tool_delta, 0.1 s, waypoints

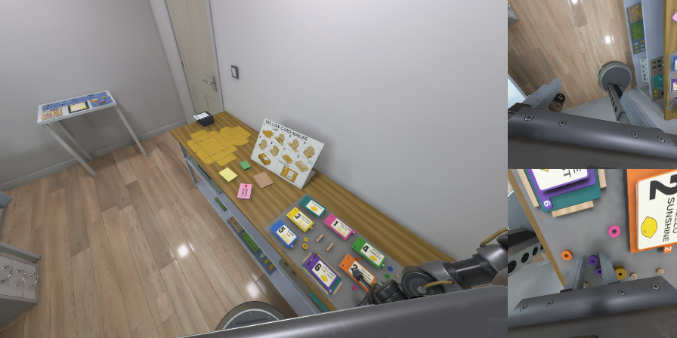R 391 797 67, 0 100 0, 76 0 65, 27. L -501 248 158, 0 100 0, 99 0 12, 110. Base. Head -7 46. Camera 818, 0 72 70, 100 0 0

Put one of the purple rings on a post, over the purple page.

R500500500501500500485 L499499500 B500500500 E502500
